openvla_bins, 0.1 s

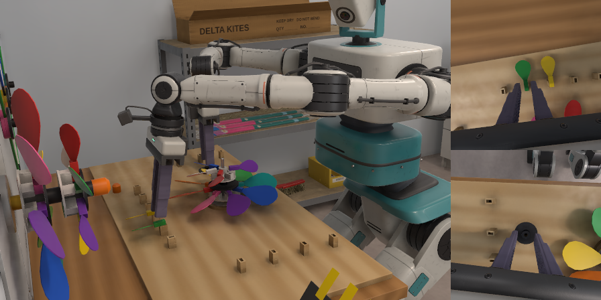R -50 23 1421, 4 94 33, 29 30 -91, 36. L -141 124 1061, -12 96 27, -37 -29 88, 22. Base. Camera 533, -4 -94 -33

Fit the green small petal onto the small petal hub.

128 128 128 128 128 128 72 128 129 128 128 128 128 43 128 128 128
